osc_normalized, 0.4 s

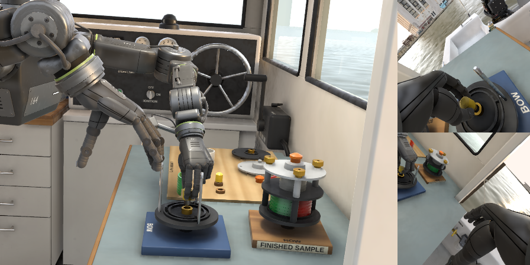R 423 -440 269, 0 1 -100, 94 34 0, 81, tips 13 -10 103, 18 89 104, 3 90 105, -11 90 102, -24 88 86. L 482 -95 106, 0 0 -100, -43 91 1, 15, tips 13 -25 104, 20 -53 105, 6 -52 105, -9 -35 47, -18 -35 43. Base. Camera 596 -1068 467, -10 97 -23, 99 12 7

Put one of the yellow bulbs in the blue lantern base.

[0.000, 0.000, 0.000, 0.000, 0.000, 0.000, -1.00, 0.000, 0.000, 0.000, 0.000, 0.000, 0.000, 0.000, 0.000, 0.000, 0.000, 0.000, 0.000, 0.000, 0.000, 0.000, 0.005, -0.001, -0.079, 0.000, 0.000, 0.000, 1.00, 0.000, 0.000, 0.000, 0.000, 0.000, 0.000, 0.000, 0.000, 0.000, 0.000, 0.000, 0.000, 0.000, 0.000, 0.000, 0.000, 0.000, 0.000]
